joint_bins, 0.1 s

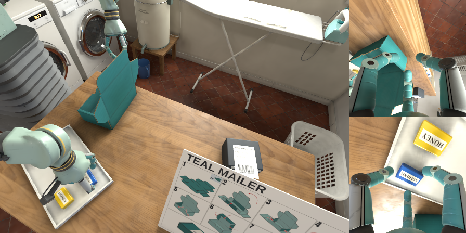R joints 97 41 -117 62 -99 86 30, 602 -379 868, 0 0 -100, -79 61 0, 65, tips 0 -40 147, 35 20 146, -35 20 147. L joints 110 41 -119 101 -89 60 117, 545 162 951, 16 -33 -93, 17 94 -30, 39, tips 0 27 147, 23 -14 146, -24 -13 146. Torso joints 338. Base. Camera 894 -504 1466, -6 58 -81, 98 17 5

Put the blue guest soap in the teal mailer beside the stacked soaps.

126 128 128 127 128 126 128 113 128 130 128 127 127 128 130 127 128 128 128 128 128 128 128 128 69 128 128 128 128 128 128 128 128 128 128 128 128 128
